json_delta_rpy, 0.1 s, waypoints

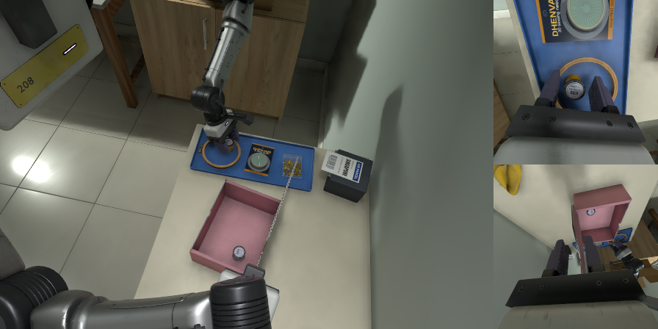R 644 -194 259, -2 34 -94, -100 -7 0, 30. L 402 221 40, 42 -2 -91, -4 -100 0, 50. Base. Camera 650 -309 856, -17 50 -85, 90 42 7

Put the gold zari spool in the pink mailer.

{"right": {"position": {"x": -0.8, "y": -0.6, "z": 0.0}, "rotation": {"roll": 0.0, "pitch": -0.2, "yaw": 0.2}}, "left": {"position": {"x": -0.2, "y": -0.3, "z": 0.0}, "rotation": {"roll": 0.0, "pitch": -0.2, "yaw": -0.2}, "grip": 0.26}, "base": {"forward": -0.3, "left": -0.1, "turn_left": 0.0}}
